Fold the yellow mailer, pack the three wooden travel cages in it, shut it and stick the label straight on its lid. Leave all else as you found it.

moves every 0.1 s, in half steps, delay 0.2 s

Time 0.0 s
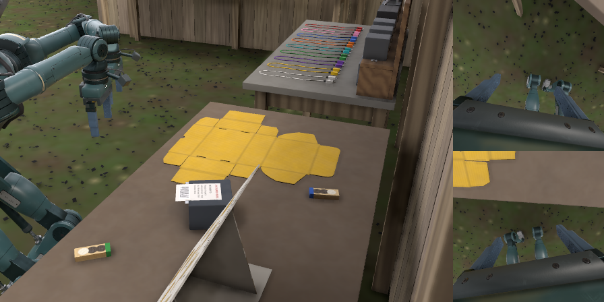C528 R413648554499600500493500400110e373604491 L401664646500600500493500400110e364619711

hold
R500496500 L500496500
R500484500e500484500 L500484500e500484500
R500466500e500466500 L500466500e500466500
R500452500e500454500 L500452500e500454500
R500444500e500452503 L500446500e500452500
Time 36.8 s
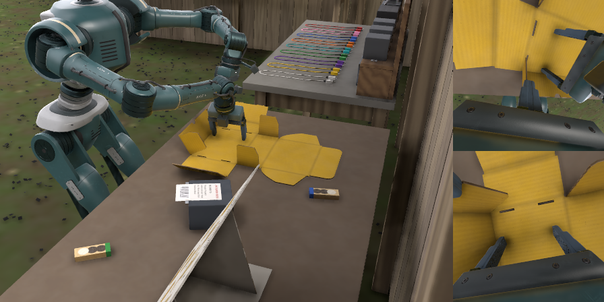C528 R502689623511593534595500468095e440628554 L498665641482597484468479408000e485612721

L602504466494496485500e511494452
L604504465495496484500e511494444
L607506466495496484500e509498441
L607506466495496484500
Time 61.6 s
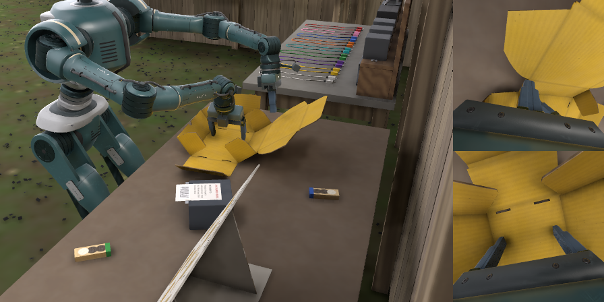C528 R501689622510594533596500471096e441628554 L539671628509597476472479406000e488615700

hold
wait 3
L503504500
hold
hold
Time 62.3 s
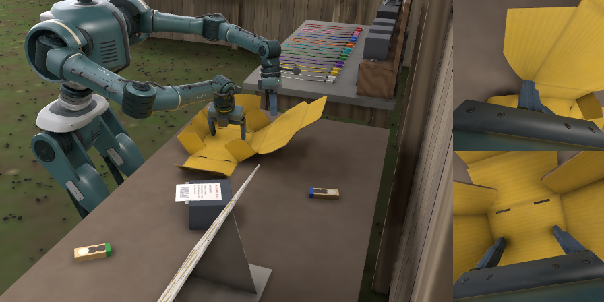C528 R501689622510594533596500471096e441628554 L539672628509597476472479406000e488615700

R500524500 L498510501e501496504
R500520500 L492514503500502500500
R500518500 L484508505
L476500508
L468494511
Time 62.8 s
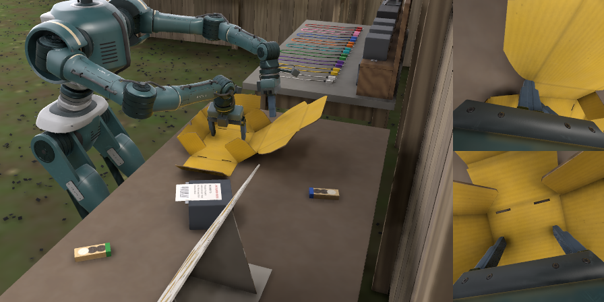C528 R501689622510594533596500471096e441628554 L538673628509597476471479406000e488615701

L461488511
L455492513
L455496513
L455504513
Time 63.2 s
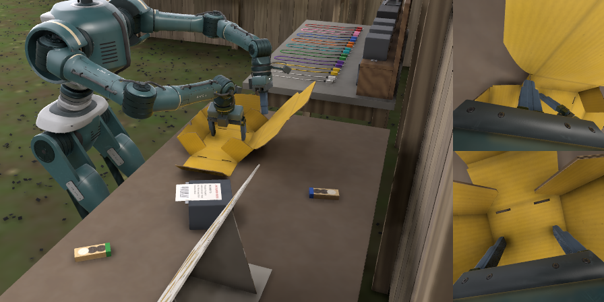C528 R501689622510594533596500471096e441628554 L529671631510597476471479406000e487614710

R499512498500500500492 L455510513
R493480498497500500500e501480492 L461514511e495498524
R487442492493500500485 L472516509
R478416477488500501500 L484514505501500502500
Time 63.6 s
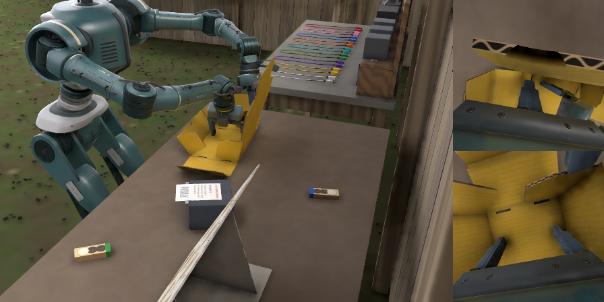C528 R501688622509594532596501471088e441627554 L520672633510596476471479406000e486614717

R465420459484500505492 L491514504
R458430447480500507500 L497514502
R453436440478500507494
R447450432476500508500e476452461
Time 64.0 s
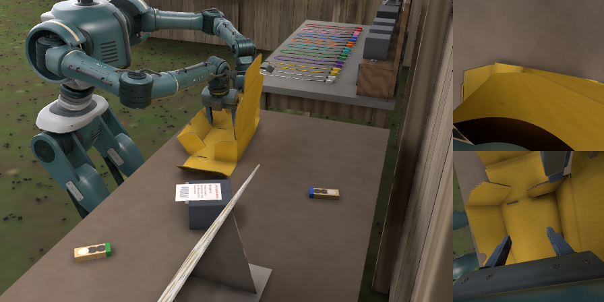C528 R494671615507597522596499471072e439616547 L518673634510596475471479407000e486614718

R442466426476500508496e472456459
R442480421478500507500
R443492420479500506500
R456502428
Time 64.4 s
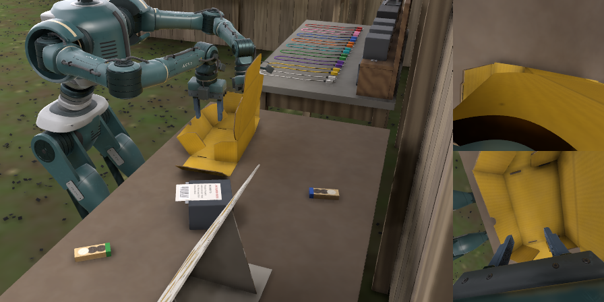C528 R482663600503600505596499471062e433608539 L517673634510596475471479407000e486614718

R471514444494500502500
R487512470
R497506490
hold
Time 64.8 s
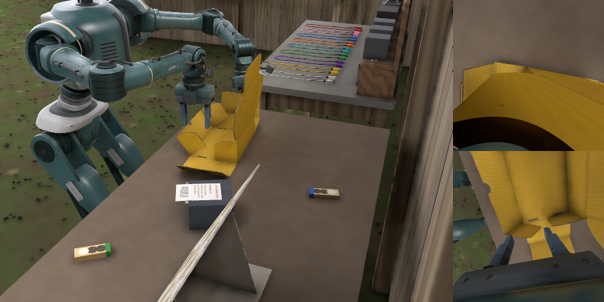C528 R475664588502600499596498471062e426608531 L517673634509596475472479406000e486614718

hold
hold
R502514499 L501516502
R504528495 L501522502
R508532494 L501522502
